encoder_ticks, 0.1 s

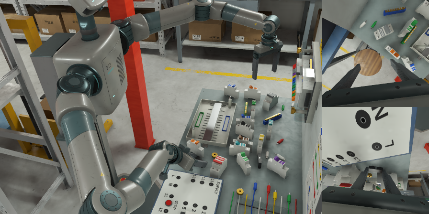R joints 69 58 -106 136 -155 38 -133, 476 -122 21, 40 58 -71, -82 57 1, 51. L joints 94 44 -104 64 -83 81 -31, 731 434 112, 0 0 -100, -77 -64 0, 114. Torso joints 769. Base. Camera 624 -988 977, -25 76 -61, 97 24 -9
2838,2712,838,3591,285,2485,537,51,3117,2548,869,2777,1106,2973,1697,114,769,0,0,2048

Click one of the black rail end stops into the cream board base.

2841,2716,838,3598,287,2488,537,38,3117,2548,869,2777,1106,2973,1697,114,769,0,0,2048
